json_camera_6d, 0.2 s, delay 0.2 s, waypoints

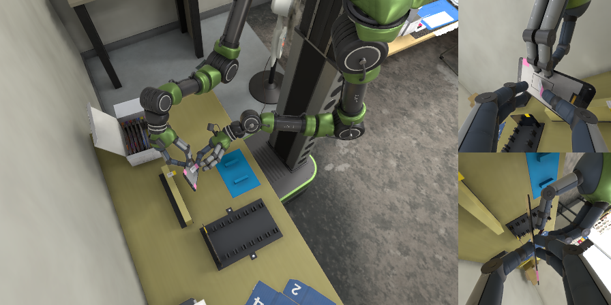R -148 35 1030, 59 70 39, 81 -52 -28, 0, tips 0 -8 144, 12 6 146, -12 6 146. L -98 41 1051, -58 71 -39, -64 -10 76, 21, tips 0 20 145, 12 -18 147, -12 -18 147. Base. Camera 1963, 0 -46 -89
{"right": {"position": [-0.148, 0.035, 1.030], "rotation": [-0.010, -0.483, 0.876, 0.807, -0.521, -0.278], "gripper": 0.000, "thumb": [0.000, -0.008, 0.144], "index": [0.012, 0.006, 0.146], "middle": [-0.012, 0.006, 0.146]}, "left": {"position": [-0.098, 0.041, 1.051], "rotation": [-0.505, -0.692, -0.516, -0.640, -0.101, 0.762], "gripper": 0.021, "thumb": [0.000, 0.020, 0.145], "index": [0.012, -0.018, 0.147], "middle": [-0.012, -0.018, 0.147]}, "base": [0.000, 0.000, 0.000]}

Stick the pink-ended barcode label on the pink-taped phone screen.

{"right": {"position": [-0.141, 0.033, 1.025], "rotation": [-0.247, -0.325, 0.913, 0.750, -0.660, -0.031], "gripper": 0.000, "thumb": [0.000, 0.010, 0.135], "index": [0.012, -0.009, 0.138], "middle": [-0.012, -0.011, 0.137]}, "left": {"position": [-0.099, 0.042, 1.049], "rotation": [-0.509, -0.690, -0.514, -0.594, -0.151, 0.790], "gripper": 0.021, "thumb": [0.000, 0.020, 0.145], "index": [0.012, -0.019, 0.147], "middle": [-0.012, -0.018, 0.147]}, "base": [0.000, 0.001, 0.000]}
